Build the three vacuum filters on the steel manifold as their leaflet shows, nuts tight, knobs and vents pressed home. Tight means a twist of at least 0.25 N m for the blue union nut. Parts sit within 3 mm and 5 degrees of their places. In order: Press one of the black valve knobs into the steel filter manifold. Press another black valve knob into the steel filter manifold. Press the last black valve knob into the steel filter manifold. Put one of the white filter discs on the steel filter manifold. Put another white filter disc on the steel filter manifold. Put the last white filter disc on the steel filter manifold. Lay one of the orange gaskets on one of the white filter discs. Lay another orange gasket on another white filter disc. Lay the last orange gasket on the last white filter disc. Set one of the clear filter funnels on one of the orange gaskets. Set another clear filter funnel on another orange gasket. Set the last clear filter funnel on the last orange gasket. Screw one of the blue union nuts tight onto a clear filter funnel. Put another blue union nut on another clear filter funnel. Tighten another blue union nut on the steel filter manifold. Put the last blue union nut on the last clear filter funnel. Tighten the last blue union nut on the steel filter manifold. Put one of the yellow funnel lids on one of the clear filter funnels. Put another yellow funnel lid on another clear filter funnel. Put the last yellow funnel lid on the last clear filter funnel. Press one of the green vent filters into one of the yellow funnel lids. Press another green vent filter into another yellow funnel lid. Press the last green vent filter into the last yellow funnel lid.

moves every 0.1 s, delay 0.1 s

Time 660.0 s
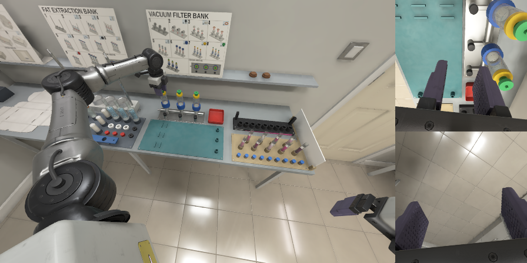C555 R583580246500600500555500417094e599547167 L453616399500600501533499595045e391567344 E555554

L506500465499500500540
L505501477499500500536
L503500489
hold
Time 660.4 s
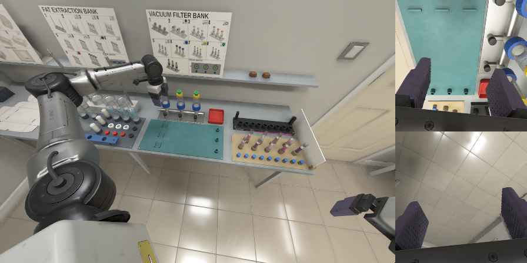C555 R583580246500600500555500417094e599547167 L456616386500600500533500595081e387566341 E555554

hold
hold
hold
hold
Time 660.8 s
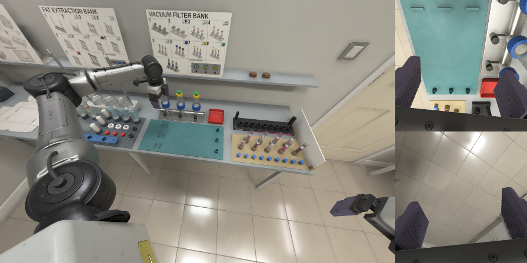C555 R583580246500600500555500417094e599547167 L456616386501600500533500595094e387566341 E555554

hold
hold
hold
hold
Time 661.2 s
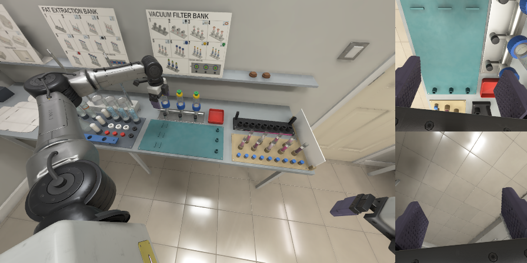C555 R583580246500600500555500417094e599547167 L456616386501600500533500595094e387566341 E555554

hold
hold
hold
hold
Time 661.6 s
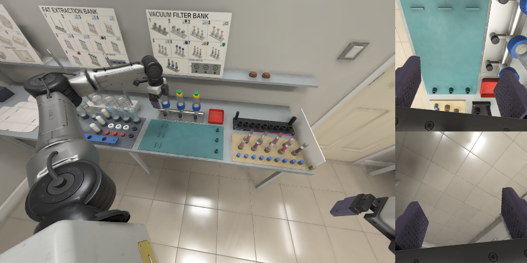C555 R583580246500600500555500417094e599547167 L456616386501600500533500595094e387566341 E555554

done
